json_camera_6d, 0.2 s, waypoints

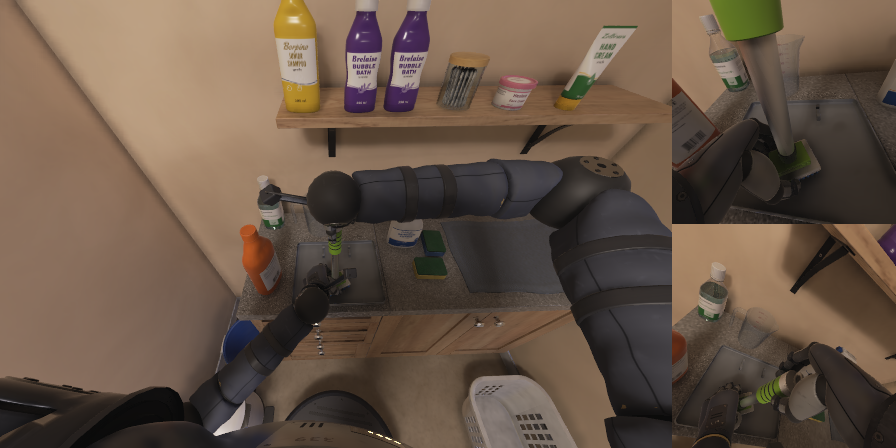R -3 17 514, -2 66 75, 17 -73 66, 23, tips 14 26 124, 24 64 125, 6 65 125, -10 42 56, -22 42 51. L -8 180 687, 40 45 80, 46 65 -60, 49, tips 15 -14 124, 21 -78 125, 3 -78 126, -12 -77 122, -28 -89 109. Base. Head 8 47. Camera 1525, 0 -68 -74
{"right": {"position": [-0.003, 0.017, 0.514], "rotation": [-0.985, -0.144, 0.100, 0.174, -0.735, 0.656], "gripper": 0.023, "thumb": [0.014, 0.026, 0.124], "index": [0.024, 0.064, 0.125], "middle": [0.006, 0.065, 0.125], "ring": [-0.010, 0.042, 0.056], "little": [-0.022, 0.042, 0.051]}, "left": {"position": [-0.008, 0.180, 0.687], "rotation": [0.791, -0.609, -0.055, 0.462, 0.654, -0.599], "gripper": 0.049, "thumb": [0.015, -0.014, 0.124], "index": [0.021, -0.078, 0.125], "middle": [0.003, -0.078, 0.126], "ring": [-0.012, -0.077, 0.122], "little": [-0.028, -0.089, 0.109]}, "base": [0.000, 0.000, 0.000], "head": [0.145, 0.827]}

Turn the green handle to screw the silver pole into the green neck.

{"right": {"position": [-0.003, 0.018, 0.513], "rotation": [-0.965, -0.206, 0.162, 0.262, -0.718, 0.645], "gripper": 0.009, "thumb": [0.018, 0.057, 0.113], "index": [0.021, 0.049, 0.120], "middle": [0.005, 0.050, 0.119], "ring": [-0.011, 0.044, 0.055], "little": [-0.022, 0.042, 0.051]}, "left": {"position": [-0.008, 0.180, 0.688], "rotation": [0.790, -0.610, -0.054, 0.463, 0.653, -0.600], "gripper": 0.034, "thumb": [0.017, -0.050, 0.115], "index": [0.020, -0.057, 0.121], "middle": [0.005, -0.065, 0.122], "ring": [-0.012, -0.074, 0.122], "little": [-0.028, -0.089, 0.109]}, "base": [0.000, 0.000, 0.000], "head": [0.145, 0.827]}
